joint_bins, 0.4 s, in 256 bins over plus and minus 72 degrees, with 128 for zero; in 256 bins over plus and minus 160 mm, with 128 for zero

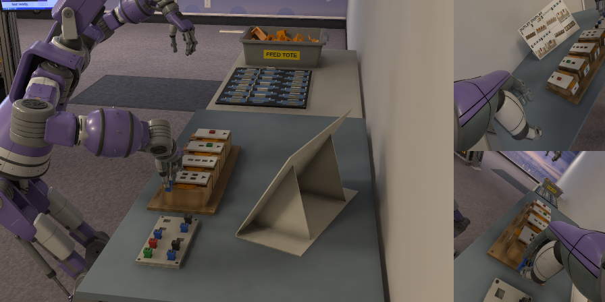R joints 94 92 -78 107 131 -62 -76, 381 -333 122, 2 12 -99, 25 96 12, 13, tips 15 33 124, 24 62 125, 6 60 125, -10 41 57. L joints 87 87 -29 108 109 -83 -16, 425 358 317, 0 0 -100, -77 64 0, 48, tips 15 -15 125, 24 -78 125, 6 -79 125, -10 -40 67. Torso joints 403. Base. Camera 441 -1828 843, 6 92 -39, 100 -7 0

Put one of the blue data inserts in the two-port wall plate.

130 109 130 135 119 138 155 1 128 128 128 128 128 128 128 128 128 128 128 128 128 128 128 128 128 128 128 129 128 128 128 128 128 128 128 128 128 128 128 128 128 128 128 128
